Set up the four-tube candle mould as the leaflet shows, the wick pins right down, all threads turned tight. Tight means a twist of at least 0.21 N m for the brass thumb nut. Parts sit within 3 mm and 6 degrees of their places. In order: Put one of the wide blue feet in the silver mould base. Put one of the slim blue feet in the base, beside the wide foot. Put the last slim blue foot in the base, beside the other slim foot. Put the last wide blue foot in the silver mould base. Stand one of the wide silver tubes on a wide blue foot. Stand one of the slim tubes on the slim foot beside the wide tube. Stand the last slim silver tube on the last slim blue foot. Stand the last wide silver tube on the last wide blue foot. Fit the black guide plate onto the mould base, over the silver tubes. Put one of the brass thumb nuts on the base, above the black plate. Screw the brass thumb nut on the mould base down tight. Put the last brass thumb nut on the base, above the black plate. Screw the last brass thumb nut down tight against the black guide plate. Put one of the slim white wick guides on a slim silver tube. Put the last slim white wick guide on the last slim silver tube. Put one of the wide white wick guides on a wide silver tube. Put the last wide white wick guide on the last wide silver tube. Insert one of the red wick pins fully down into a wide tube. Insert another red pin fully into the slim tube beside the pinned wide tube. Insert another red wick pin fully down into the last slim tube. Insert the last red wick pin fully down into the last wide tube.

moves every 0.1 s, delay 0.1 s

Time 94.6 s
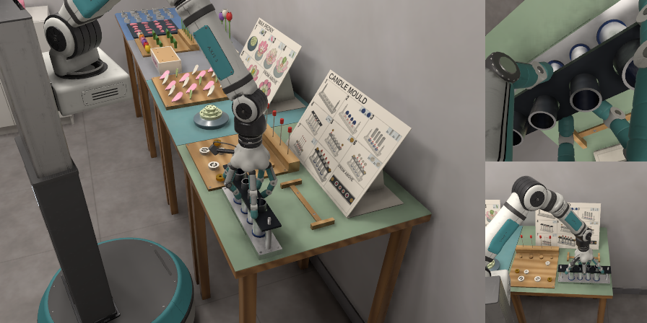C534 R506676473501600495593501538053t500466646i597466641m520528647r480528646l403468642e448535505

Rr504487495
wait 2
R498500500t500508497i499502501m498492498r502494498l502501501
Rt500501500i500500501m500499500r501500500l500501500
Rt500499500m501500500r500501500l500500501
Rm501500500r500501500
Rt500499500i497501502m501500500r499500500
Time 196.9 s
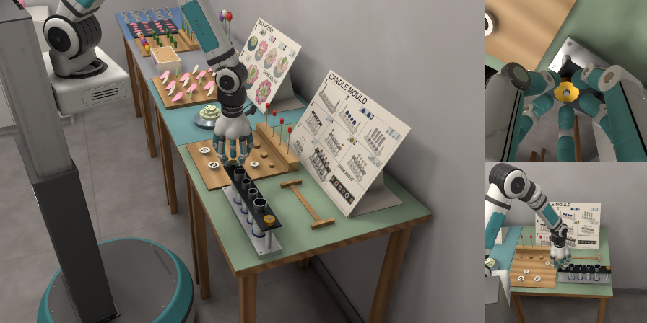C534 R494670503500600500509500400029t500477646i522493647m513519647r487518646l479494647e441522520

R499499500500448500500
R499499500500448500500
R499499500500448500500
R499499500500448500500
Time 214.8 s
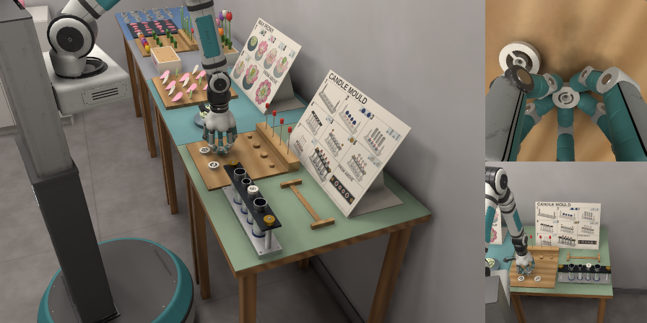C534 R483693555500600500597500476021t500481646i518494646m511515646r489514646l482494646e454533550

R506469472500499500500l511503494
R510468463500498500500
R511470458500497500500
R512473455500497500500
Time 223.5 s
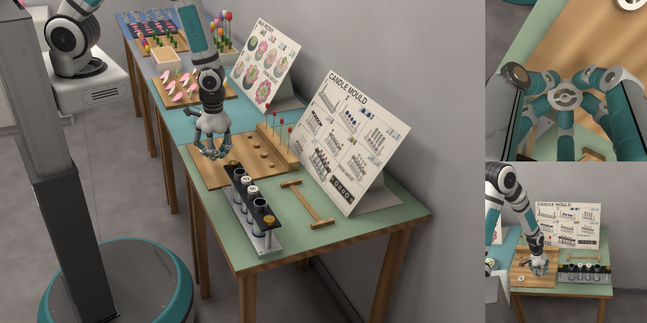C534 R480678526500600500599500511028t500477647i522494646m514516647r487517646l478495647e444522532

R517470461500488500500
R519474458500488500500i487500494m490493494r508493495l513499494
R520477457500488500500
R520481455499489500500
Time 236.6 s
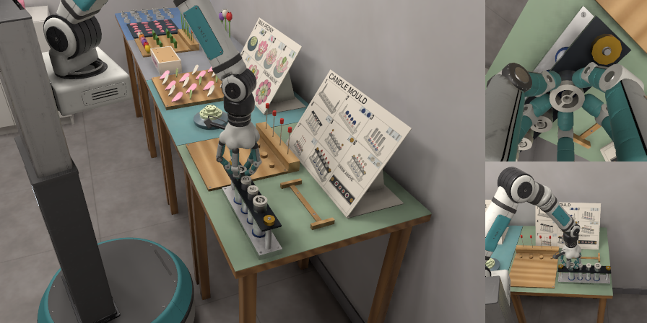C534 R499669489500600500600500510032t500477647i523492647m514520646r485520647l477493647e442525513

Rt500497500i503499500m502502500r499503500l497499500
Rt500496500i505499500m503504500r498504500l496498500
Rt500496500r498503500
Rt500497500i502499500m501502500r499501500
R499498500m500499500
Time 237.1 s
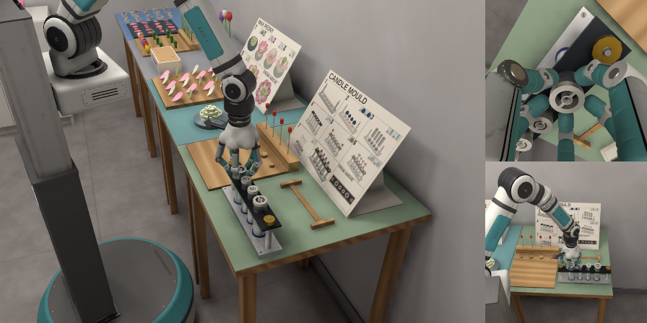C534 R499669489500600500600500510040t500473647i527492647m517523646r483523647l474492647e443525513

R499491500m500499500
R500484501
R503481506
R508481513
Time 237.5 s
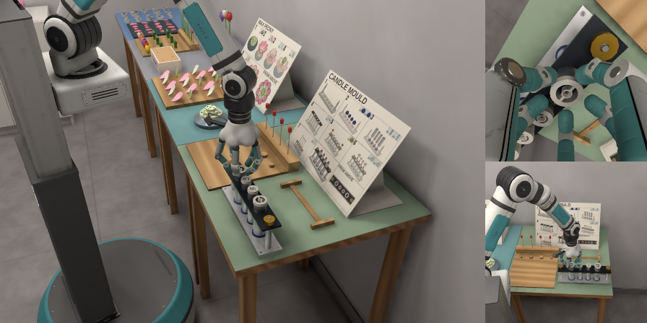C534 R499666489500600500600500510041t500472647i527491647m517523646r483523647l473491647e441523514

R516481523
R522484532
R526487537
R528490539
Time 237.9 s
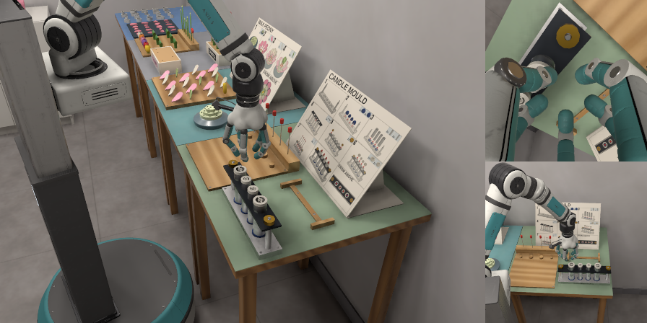C534 R506658498500600500600500510041t500472647i527491647m517523646r483523647l473491647e440521520

R528493541
R528495541
R529497541
R529498540
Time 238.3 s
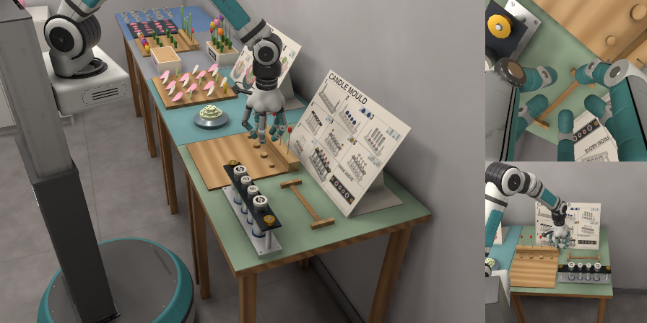C534 R519655516500600500600501510041t500472647i527491647m517523646r483523647l473491647e445524528

R528501540
R528504539
R525507535
R520510529
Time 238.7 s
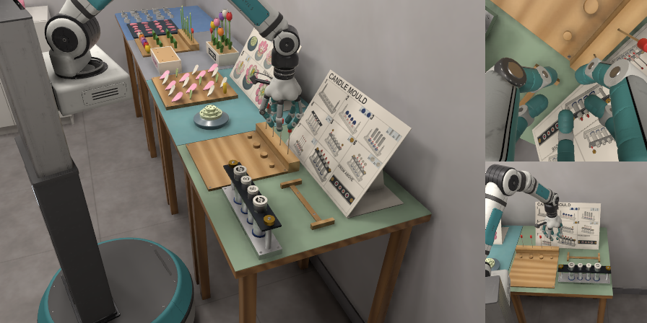C534 R532656533499600500600501510041t500472647i527491647m517523646r483523647l473491647e452530536

R513511519
R506511510
R502506503
R500502501
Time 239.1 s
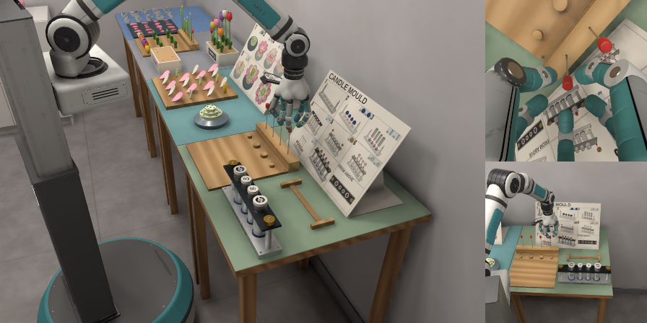C534 R539661542499600500600501509041t500472647i527491647m517523646r483523647l473491647e457537540

hold
hold
R499505499t500502500i498501499m499499500r501499500l503501499
R499511499500499500500t500505500i495502499m497497500r503496500l506502499
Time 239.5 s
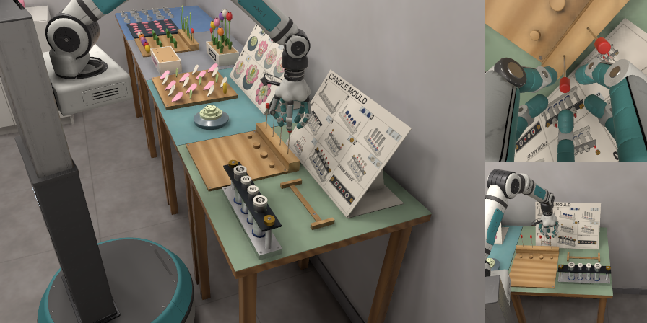C534 R539662543500600500600500510041t500472647i527491647m517523646r483523647l473491647e458537540

R498511499i495502500
R499508500t500505500m497496500r503496500
Rt500505500i496501500m497496500r503496500l504501500
R499500500t500505500i495502500m498496500r503496500l504501500
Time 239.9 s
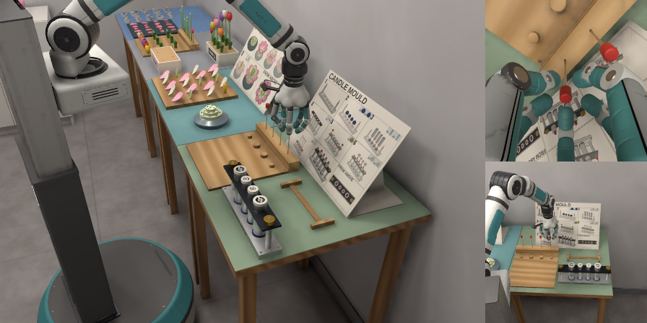C534 R539667542499600500599501510031t500478647i523493647m514520646r486519647l478493646e459540540

Rt500505500i495502500m497496500r503496500
Rt500505500i495502500m497496500r503496500l504501500
Rt500505500i495502500m497496500r503496500l504501500
Rt500505500i495502500m497496500r504496500l504501500
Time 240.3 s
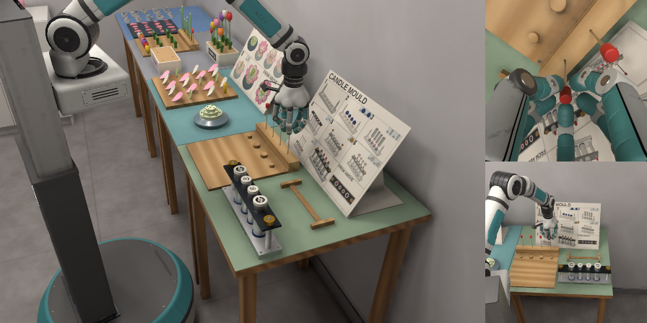C534 R539667542500600500599500510020t500484647i518495647m511515647r489515647l482494646e460540540

Rt500505500i495502500m497496500r504495500l504502500
Rt500505500i494501500m497496500r504495500l504502500
Ri494501499m497496500r504495499l504502500
Rt500500499i494502499m499499500r501499499l505501500
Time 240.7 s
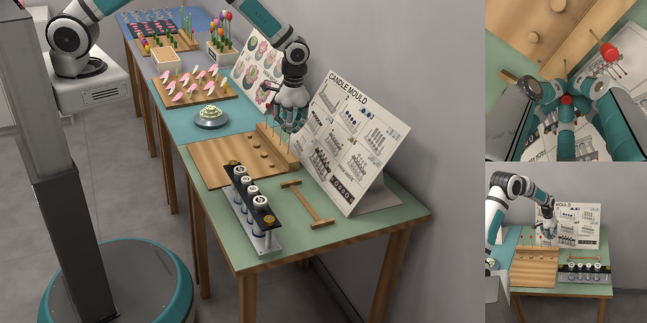C534 R539667542500600500599500510011t500488648i513496648m508512647r492511648l487496647e460540540

Ri498500499l505501500
Rt500506497i494502496m496495496r505493496l504501497
Rt500510496i490503494m494491494r508489494l508503494
Rt500512494i485505491m491488491r510486491l512504491
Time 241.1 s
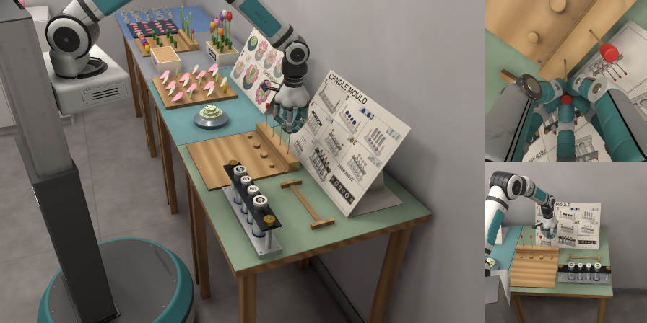C534 R539667542500600500599500510010t500488647i512496647m508511647r492511648l488496647e460540540

Rm492488492
R499498500t500510495
R499492500i487504492
R499484500
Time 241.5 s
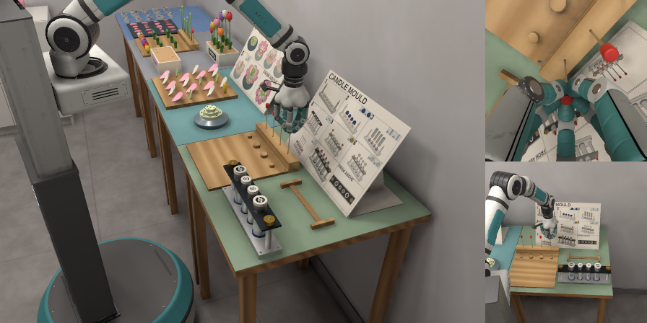C534 R539666542500600500599500510008t500489647i511497647m507510647r493510648l488497646e460540540

R499476500
R498472498
R496473492
R494477484
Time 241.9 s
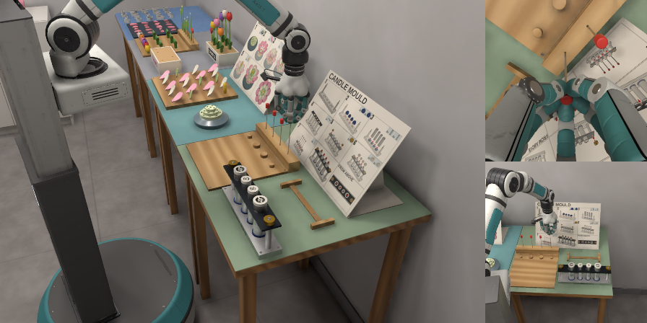C534 R539656542500600500599500510008t500489647i511497647m507510647r493510648l488497646e456535540

R491478472
R488477462
R486477456
R485479454
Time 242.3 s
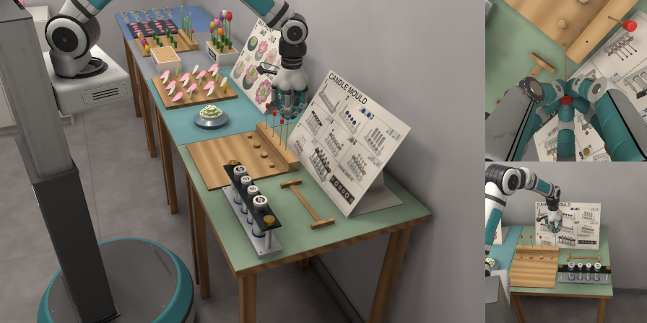C534 R535647529500600500599500510008t500489647i511497647m507510647r493510648l488497646e451528535

R485482453
R485483453500499500500
R485484452
R484485452
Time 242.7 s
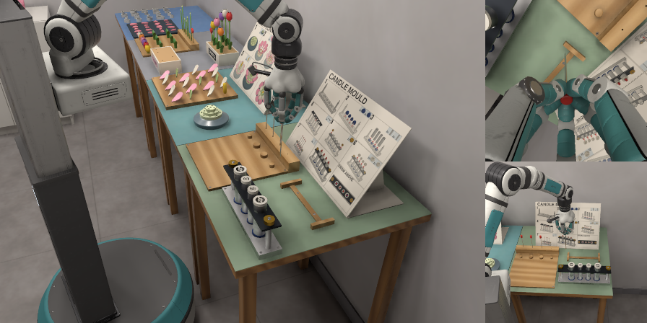C534 R528639508500600501599500511008t500489647i511497647m507510647r493510648l488497646e444523526

R484486452
R484486452
R484488451
R484489451
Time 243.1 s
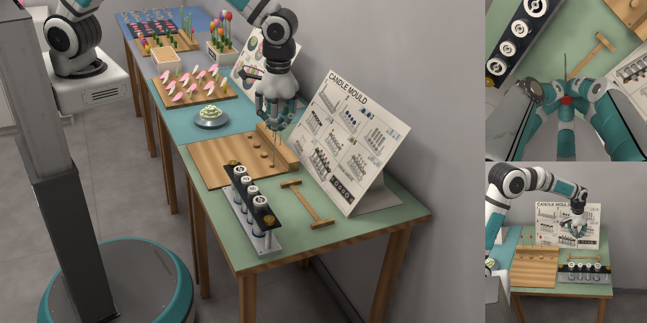C534 R522633487500600501599500511008t500489647i511497647m507510647r493510648l488497646e439520519

R484491451499499500500
R484493452
R485497456
R488500462
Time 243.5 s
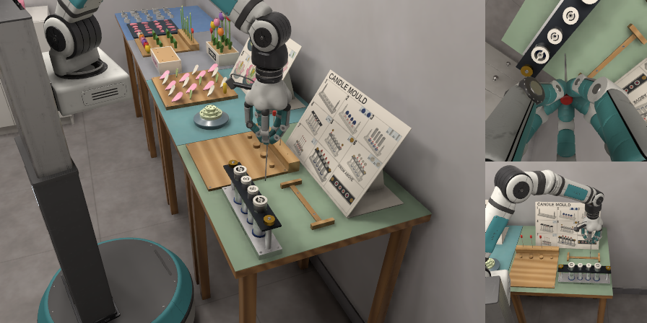C534 R515630466500600500599500512008t500489647i511497647m507510647r493510648l488497646e436521511

R491504474
R494507485
R497506494
Rt500510494m493489493
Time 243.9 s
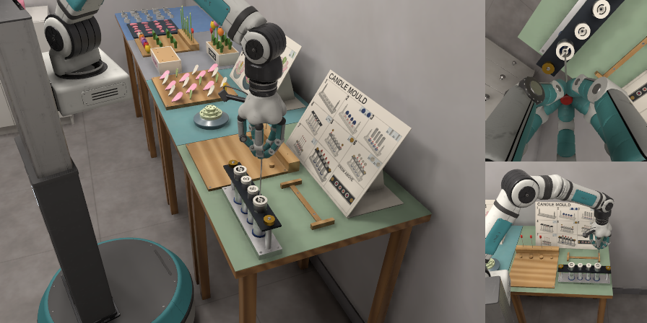C534 R512633456500600500599500512008t500489647i511497647m507510647r493510648l488497646e436523505

hold
hold
R498502501501500499500
R498505500502500498500
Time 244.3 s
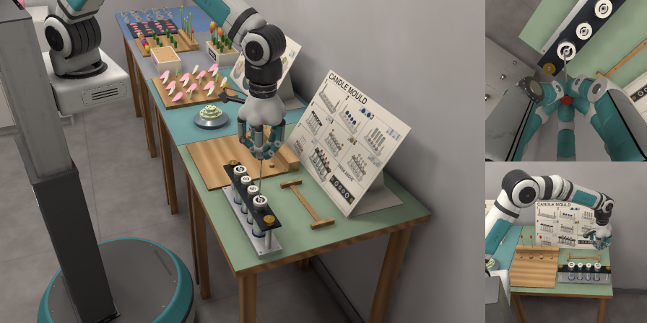C534 R512633455500600500599500512008t500489647i511497647m507510647r493510648l488497646e436523505

R498506500
R499506500
R499506501
R499507501
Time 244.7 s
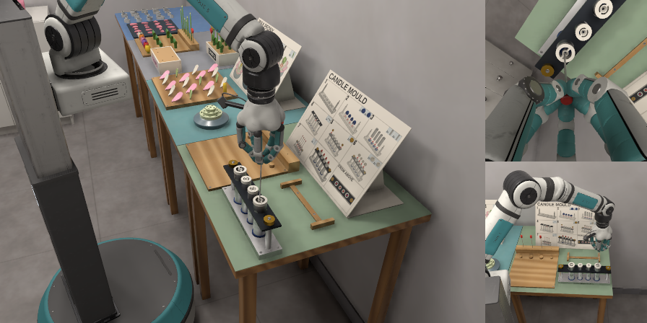C534 R512636455502600502599498512008t500489647i511497647m507510647r493510648l488497646e436524504

R499512501
R499518501
R499525501
R499530501
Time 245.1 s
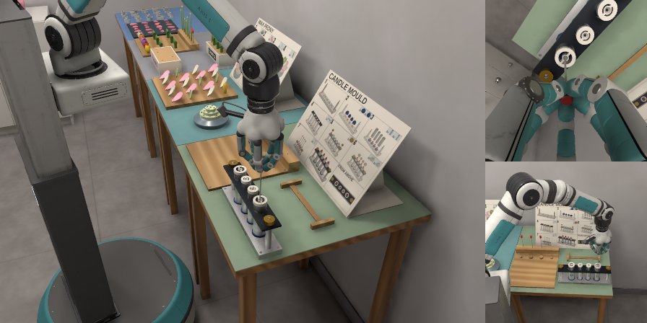C534 R512643455502600502599498512008t500489647i511497647m507510647r493510648l488497646e438526503

R499532501
R499531501
R499526500
R499520500
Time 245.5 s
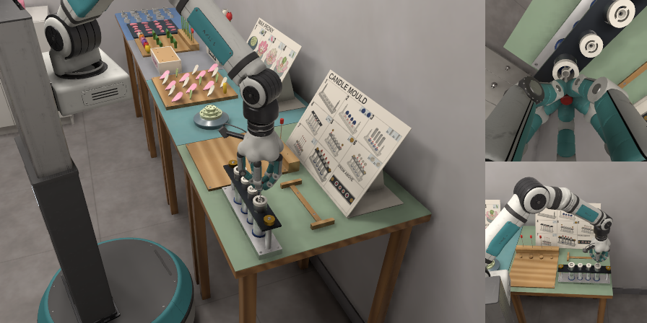C534 R512657455501600502599498512008t500489647i511497647m507510647r493510648l488497646e442532500

R498515500
R498512501
R499509501
R499507501
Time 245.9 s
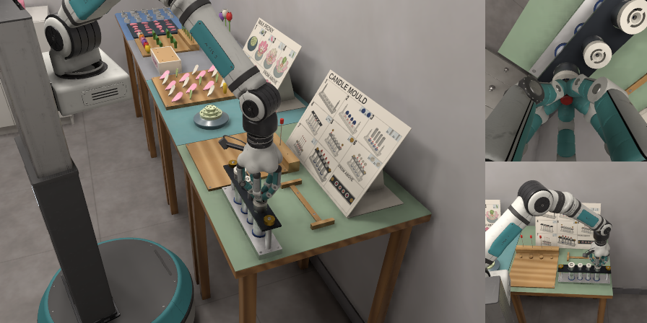C534 R512664455502600502599498512008t500489647i511497647m507510647r493510648l488497646e445536498

hold
R499500500
R499500500
hold
Rt500507496i491503495m494492495r508490493l509503495
Rt500502499i497501499m498497499r503496498l503501499
Rt500499500i501500500m500501500r499500500l499500500
Rr499501500
Ri501500499m501501499l499500499
Rt500499499
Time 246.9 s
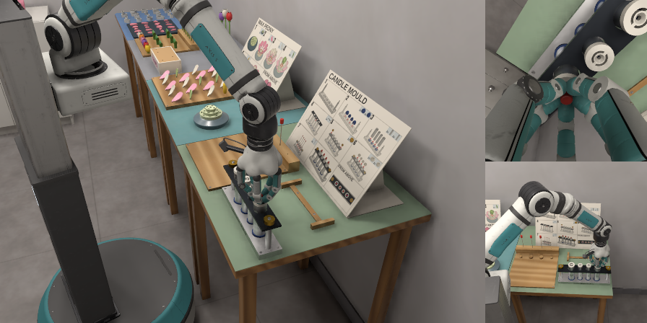C534 R512665455502600502599498512011t500488647i512496647m508512647r492511648l487496647e446537498

Rt500497500i503499500m502502500r498503500l497499500
Rt500492499i507497499m504505500r496506499l494498500
Rt500492500m504505500r495507499l493497501
Ri505498500m502503500l496498500
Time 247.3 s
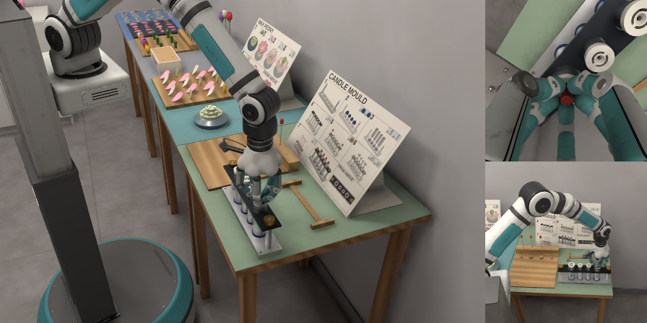C534 R512665455502600502599498512019t500483647i516495646m510514647r490514647l484495646e446537498

Rt500498500r499502500
Rr500499500
R499497501t500501500
R499490501
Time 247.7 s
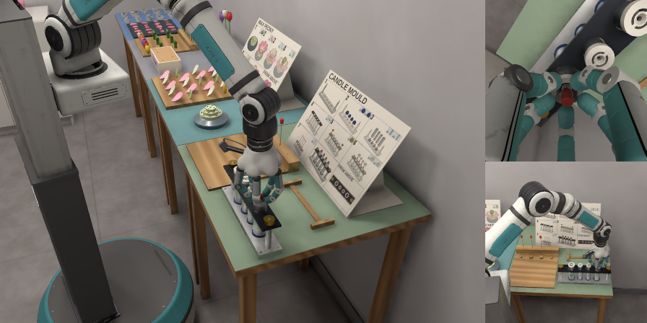C534 R512665455502600502599498512025t500479647i519494647m512516647r488517647l481494646e446537498

R499483501
R500478506
R502476513
R505478527
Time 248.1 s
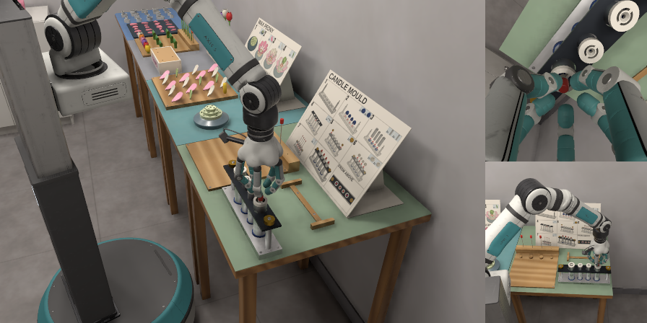C534 R512658457502600502599498512024t500480647i519494647m512516647r488516646l481494646e444534499

R507482539
R509487547
R509490550
R509493552
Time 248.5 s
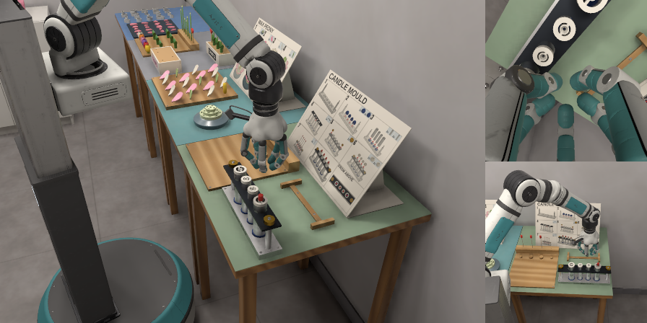C534 R516651474502600501599498512024t500480647i519494647m512516647r488516646l481494646e442527508

R510496552500500500500
R510498552i499500500
R510499551500500501500
R509500551
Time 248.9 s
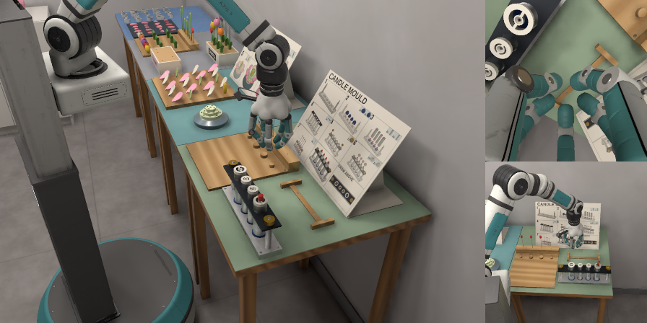C534 R521650497501600501599498512024t500480647i519494647m512516647r488516646l481494646e443524518

R509501551
R509502552500499500500
R510503552
R510505551
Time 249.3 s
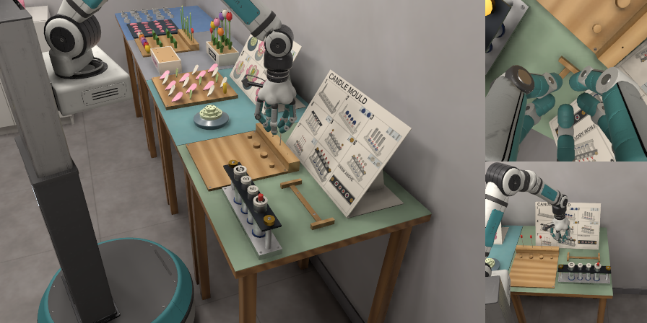C534 R525651519500600500599500513024t500480647i519494647m512516647r488516646l481494646e446524528

R510506550
R509507550500500500500
R509509549
R508511545
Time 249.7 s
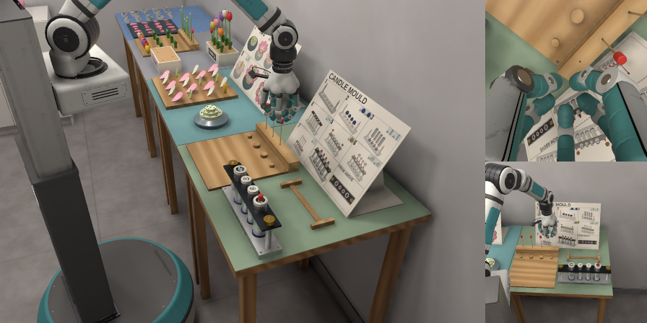C534 R530654541500600500599500513024t500480647i519494647m512516647r488516646l481494646e450528538

R506513537
R504513525
R502511514
R500507505
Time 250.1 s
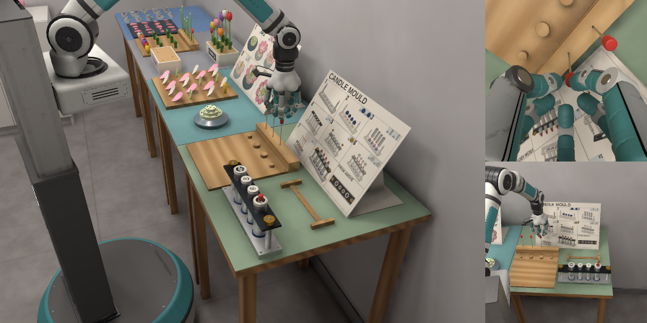C534 R533660556500600500599500513024t500480647i519494647m512516647r488516646l481494646e454533546

R500501501
hold
R499499500
R499501500t500502500i498501500m499498500r501499500l501500500
R499506500t500505500i495502500m497496500r503497500l504501500
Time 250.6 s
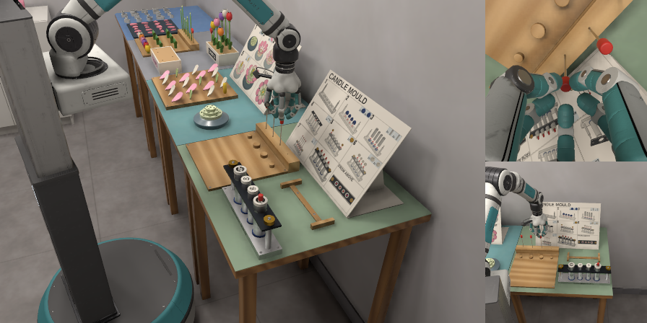C534 R534662556500600500599500513024t500480647i519494647m512516647r488516646l481494646e455534546

R498511500t500505500m497496500
R498511499t500505500i495502500m497496500r503496500l504502500
R499508499t500505500i495502500m497495500r503496500l504502500
Rt500505500i495502500m497495500r503496500l504502500
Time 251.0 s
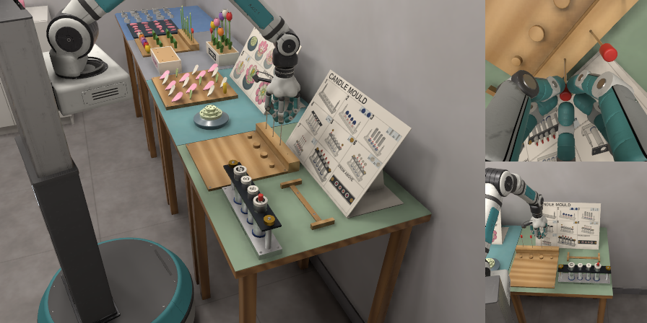C534 R533666556500600500599500513016t500485647i514495647m509513647r490514647l484495646e457536547

Rt500505500i494502500m497495500r503496500l505501500
R499499500t500500499i496501499m499499499r500500499l505501500
Rt500504498i495502497m496495497r503496497l504501498
Rt500507495i491503493m494491493r506492494l508503494
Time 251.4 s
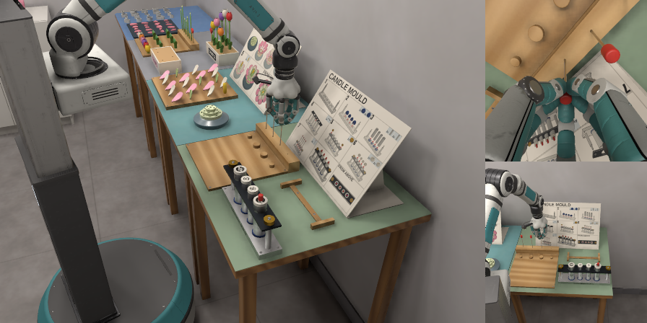C534 R533666556500600500599500513010t500488648i511497648m508510648r492512648l487496648e457537547

Rt500511494i487504491m491488491r508488492l512504491
hold
R499498499t500509495m492489492
R499491500l511504493
R499484500r508490493
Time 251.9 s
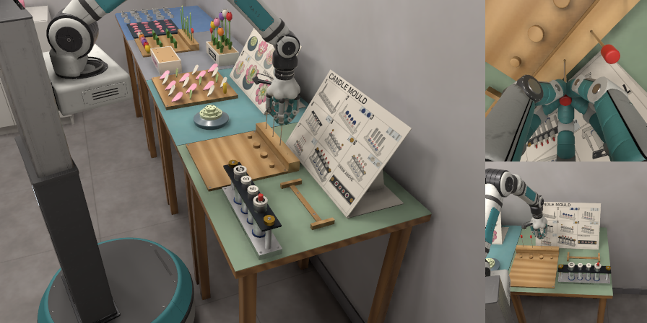C534 R533667556500600500599500513008t500489646i510497646m507510647r492511646l488496646e457537547

R499476500
R499472498
R497473491
R494476482
